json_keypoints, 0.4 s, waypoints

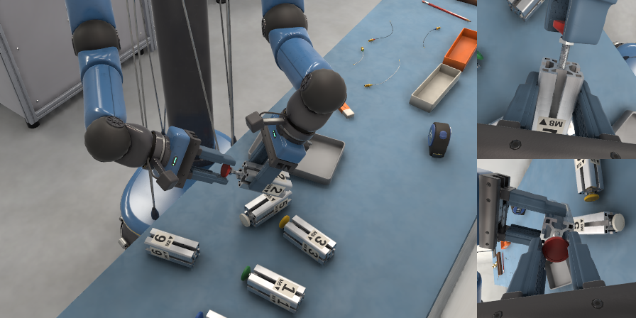R 610 30 164, -1 87 -50, 42 -45 -79, 28. L 610 91 135, 0 -50 -87, -100 0 0, 40. Camera 1245 -43 870, -68 11 -73, 16 99 0
{"right": {"points": [611.3, -74.1, 224.1, 600.1, 40.8, 183.2, 620.5, 19.0, 145.1]}, "left": {"points": [609.8, 151.4, 238.6, 579.8, 91.2, 134.8, 639.6, 91.3, 134.6]}}

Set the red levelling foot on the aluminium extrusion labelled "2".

{"right": {"points": [611.6, -74.1, 223.8, 597.2, 44.1, 188.8, 623.9, 15.6, 138.8]}, "left": {"points": [609.6, 150.9, 239.5, 599.8, 91.0, 135.5, 619.9, 91.1, 135.5]}}
